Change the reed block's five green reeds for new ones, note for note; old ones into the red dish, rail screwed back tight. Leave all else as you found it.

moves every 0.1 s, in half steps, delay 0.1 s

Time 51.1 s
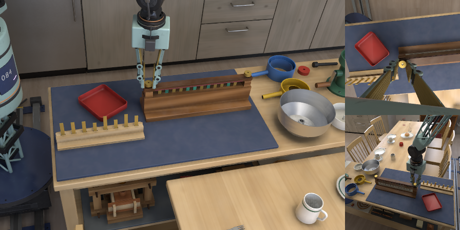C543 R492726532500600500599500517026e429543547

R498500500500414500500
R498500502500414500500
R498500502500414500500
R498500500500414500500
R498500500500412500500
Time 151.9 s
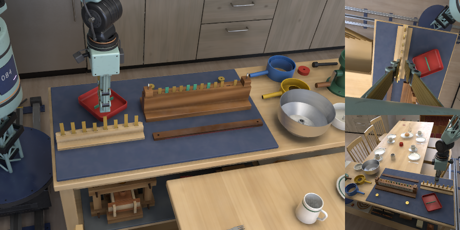C543 R457726498499600501475499597018e411537523

hold
hold
hold
hold
hold
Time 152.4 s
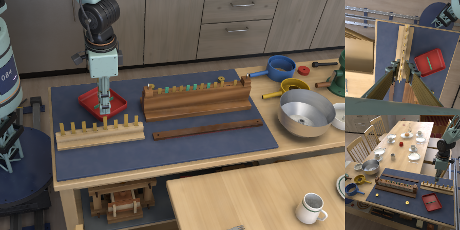C543 R457726497500600500476500597018e411536524

hold
hold
R500518500
R502534500
R502548500
R500548502500500498500
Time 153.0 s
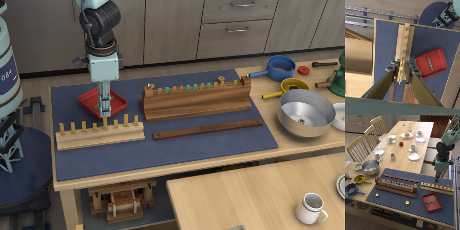C543 R457732497499600500476500597018e416540522

R500544502
R500534500
R500518500
hold
hold
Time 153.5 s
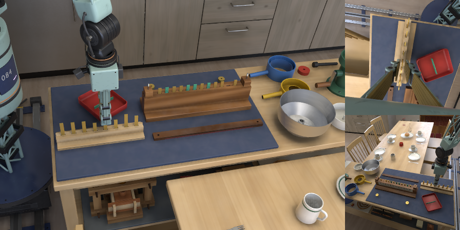C543 R457739498500600500476500597018e421545519

R500500500500500500482
hold
hold
hold
hold
hold
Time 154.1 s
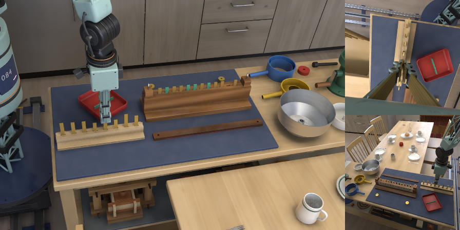C543 R457739498500600500476500597002e421545519

hold
hold
R500478500
R500456500
R498430502
R500420500
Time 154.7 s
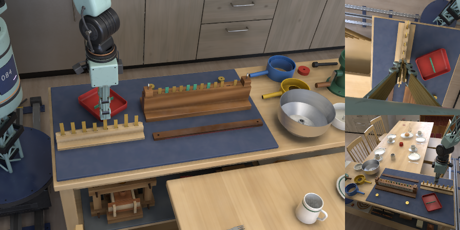C543 R457732498501600500476501597001e415539522

R502404500
R506396501
R521398509
R538412518
R566438531
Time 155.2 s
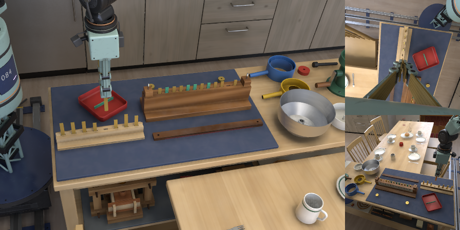C543 R461707499501600499476501597001e399527533

R587464542
R600486548
R604498549
R606502549
R605502551
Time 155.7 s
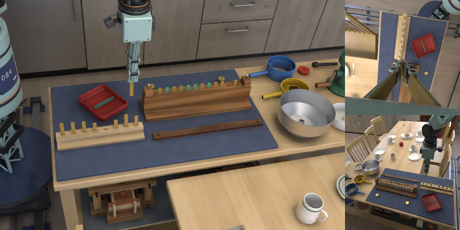C543 R485702511498600499476500597001e411531540

R603502551
R605502551
R605502551
R603502551
R603502551
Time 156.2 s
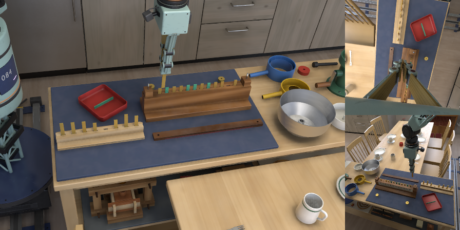C543 R511702523498600499476500597001e426540546

R605504551
R605504551
R605502551
R603502551
R605502551
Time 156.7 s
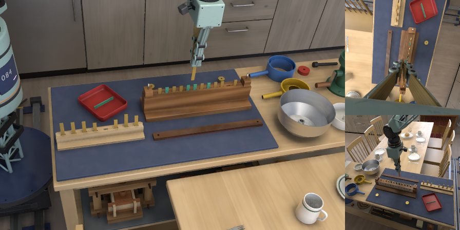C543 R537702536498600500476500597001e441552553

R605502551
R605504551
R600506548
R592512545
R570528533
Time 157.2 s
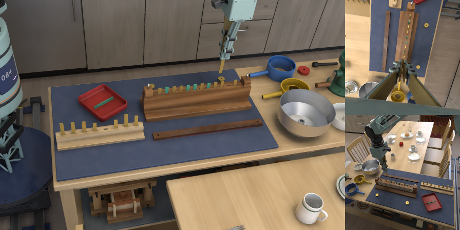C543 R562702549498600500476500597001e457568559

R547548522
R525566510
R510570504
R500558500
R498540500
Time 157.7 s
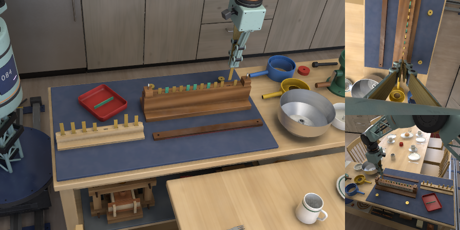C543 R569717551500600500476500597001e464578560

R498518500
R500508500
hold
hold
R500502500
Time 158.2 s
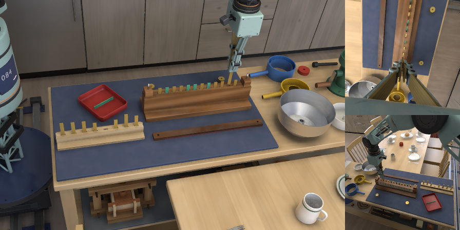C543 R569719551500600500476500597001e464579560

R498506500
R498510500
R500512500
R500510500
R500512500
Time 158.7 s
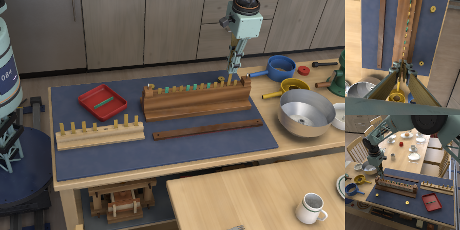C543 R568721551500600500476500597001e465580560

R500512500
R500512500
R500510500
R500510500
R500512500
